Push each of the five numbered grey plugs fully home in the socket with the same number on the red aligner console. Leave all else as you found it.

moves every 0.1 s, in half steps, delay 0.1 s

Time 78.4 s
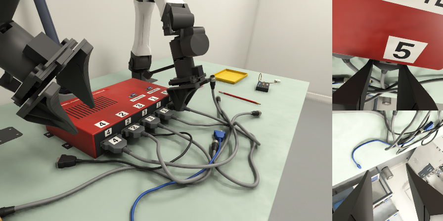C526 R468545332572569511527458586056 L515575407528594482556499583040

hold
hold
L495498502499502497500
L497502501
hold
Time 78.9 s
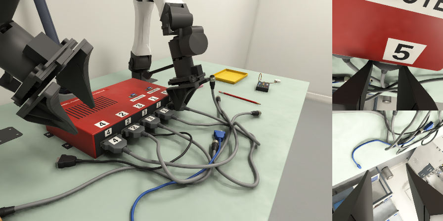C526 R468545332572569511527458586056 L515575407529594481556499583040

L496502503
L494502504500502500500
L491502504
L491504504502504501500
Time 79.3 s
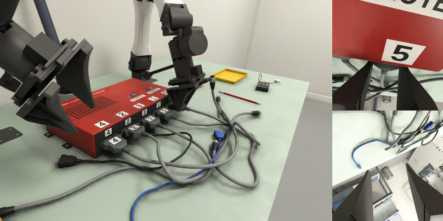C526 R468545332572569511527458586056 L515576408530594482556499583040

L489504504
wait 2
L435510548517506524500
L383514589533510546500
L340514630550512565500
L301510668566512582500
L266498702582512600500
L237486733595510613500
